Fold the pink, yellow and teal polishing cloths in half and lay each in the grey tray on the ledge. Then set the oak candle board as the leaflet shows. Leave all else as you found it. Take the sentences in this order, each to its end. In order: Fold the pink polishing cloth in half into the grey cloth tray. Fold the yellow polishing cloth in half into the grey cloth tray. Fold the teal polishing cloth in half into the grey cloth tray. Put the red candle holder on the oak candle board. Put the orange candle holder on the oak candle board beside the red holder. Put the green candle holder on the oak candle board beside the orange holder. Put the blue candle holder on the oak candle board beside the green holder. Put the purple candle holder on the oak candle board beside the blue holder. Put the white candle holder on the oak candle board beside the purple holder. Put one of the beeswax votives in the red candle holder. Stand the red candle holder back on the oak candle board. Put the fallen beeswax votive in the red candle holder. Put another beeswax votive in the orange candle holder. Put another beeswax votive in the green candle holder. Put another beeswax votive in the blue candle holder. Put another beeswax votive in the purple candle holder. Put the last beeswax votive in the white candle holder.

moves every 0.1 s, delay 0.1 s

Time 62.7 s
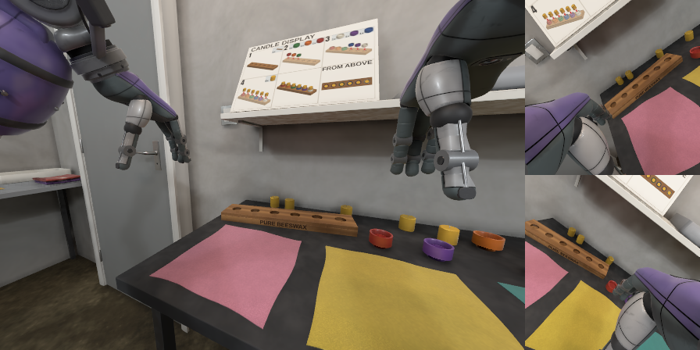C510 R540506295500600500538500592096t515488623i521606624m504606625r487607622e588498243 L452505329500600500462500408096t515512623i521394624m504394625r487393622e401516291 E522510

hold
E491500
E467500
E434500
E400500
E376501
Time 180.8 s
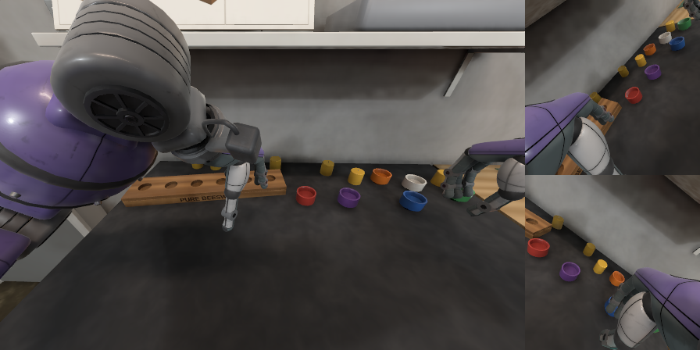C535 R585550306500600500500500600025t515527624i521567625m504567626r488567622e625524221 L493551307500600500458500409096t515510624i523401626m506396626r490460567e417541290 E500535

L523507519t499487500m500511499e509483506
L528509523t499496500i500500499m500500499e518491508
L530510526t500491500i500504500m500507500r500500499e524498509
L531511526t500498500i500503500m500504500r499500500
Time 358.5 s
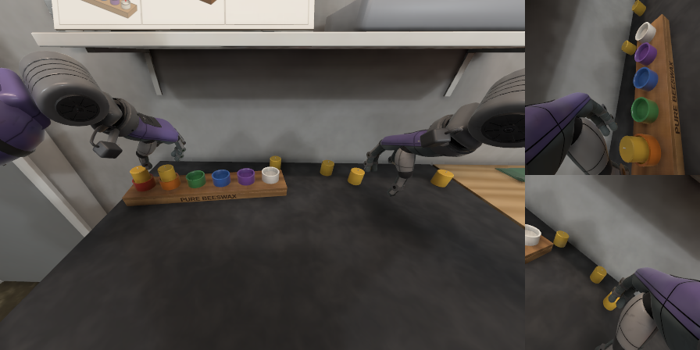C535 R567558333500600508492492599065t515506624i524587625m507586625r490541566e620525249 L436554346463588530435499424052t515487625i524420625m506420626r490460566e385522262 E500535

hold
L509501502t500497500i500501500m500502500
L520501503501502500500t501493499i500503500m500504499r500500498
L532502505501503500500t500498500i500501500m500502500r500500499e513495518
L540503506500504500500t500501500r500500501e519494523
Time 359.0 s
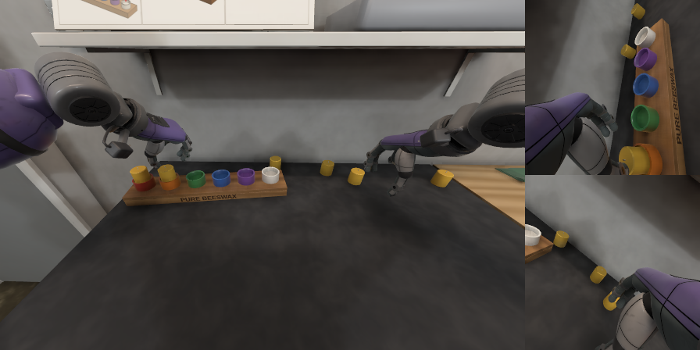C535 R567558333500600508492492599065t515506624i524587625m506586625r490541566e619525249 L441554347464588532434500425046t515483624i524422625m506422625r490460565e387521264 E500535

L545503509500506500500m500499500r500500501e523495526
L544504511500508500500m500499500e524497525
L542504514501510500500
L542504516501512500500
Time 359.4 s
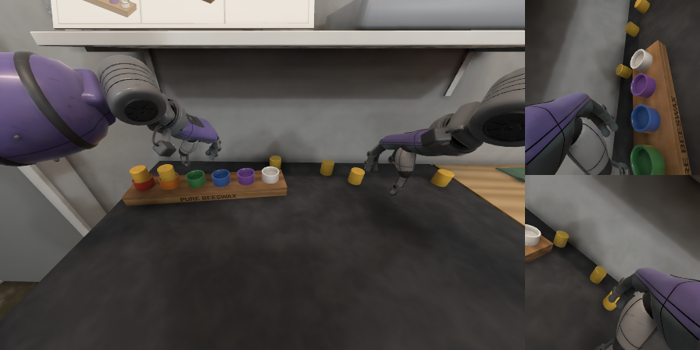C535 R567558333500600508492492599065t515506624i524587625m506586625r490541566e619525249 L460555351467588535427499432049t515485625i524421625m506422625r490460566e396519274 E500535

L541505518500512500500
L540505518500512500500
L541504518500512499500e530502520
L540504518500512499500e531500518
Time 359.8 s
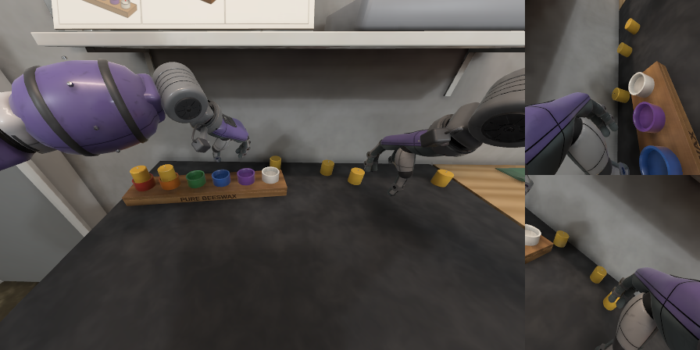C535 R567558333500600508492492599065t515506624i524587625m506586625r490541566e619525249 L478557359473588540416499446049t515485625i524421625m506421625r490460566e408520284 E500535

L540505519500512500500
L539506521501512500500
L538505522500511499500
L537506523500510499500
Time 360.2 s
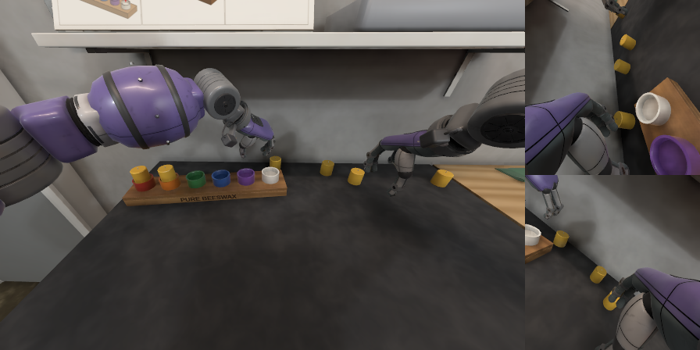C535 R567558333500600508492492599065t515506624i524587625m506586625r490541566e619525249 L495560368481588544408499461049t515485625i524421625m506421625r490460566e422522292 E500535

L534507522500509499500
L528509520500507499500
L520510515500505500500
L511511508500503500500
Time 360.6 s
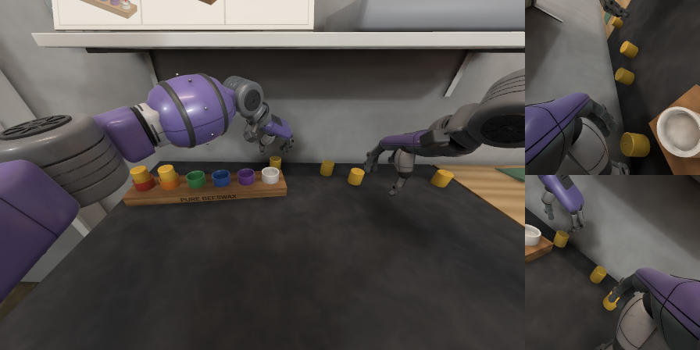C535 R567558333500600508492492599065t515506624i524587625m507586625r490541566e619525249 L508563377487589545404500473049t515485625i524421625m506421625r490460566e440526297 E500535

L504507503
hold
hold
hold
L499503500
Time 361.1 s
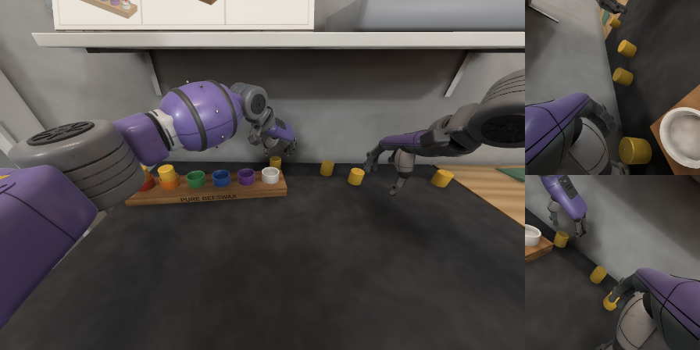C535 R567558333500600508492492599065t515506624i524587625m506586625r490541566e619525249 L510565378488589545403500474049t515485625i524421625m506421625r490460566e444528298 E500535

L499506500
L499510500
L499512500
L500514500500501500500
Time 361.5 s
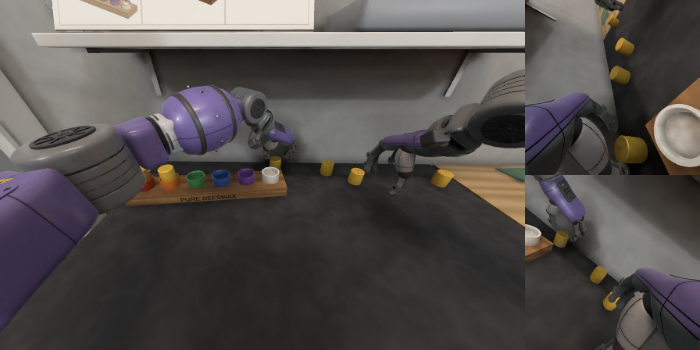C535 R567558333500600508492492599065t515506624i524587625m506586625r490541566e619525249 L510568378488588545403500474049t515485625i524421625m506421625r490460566e444529298 E500535

L500513500
L500510500e499502500
L500506500
hold
